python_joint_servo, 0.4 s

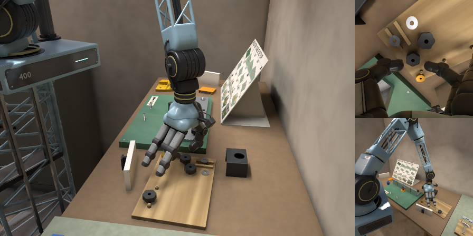R joints -33 46 -22 121 47 21 78, 585 138 47, 0 0 -100, -27 -96 0, 42, tips 0 -33 158, 30 123 159, 0 32 160, -30 124 157. Torso joints 586. Base. Camera 943 -490 518, -47 77 -44, 86 52 -1
arm.servo_j([-0.575, 0.810, -0.378, 2.105, 0.828, 0.374, 1.363])
arm.gripper.move(0.042)
arm.move_thumb(0.000, -0.033, 0.158)
arm.move_index(0.030, 0.123, 0.159)
arm.move_middle(0.000, 0.032, 0.160)
arm.move_ring(-0.030, 0.124, 0.157)
torso.move(0.586)
base.move(0.000, 0.000, 0.000)

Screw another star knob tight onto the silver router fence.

arm.servo_j([-0.550, 0.842, -0.341, 2.096, 0.849, 0.341, 1.341])
arm.gripper.move(0.041)
arm.move_index(0.030, 0.124, 0.158)
arm.move_middle(0.000, 0.031, 0.160)
arm.move_ring(-0.030, 0.125, 0.157)
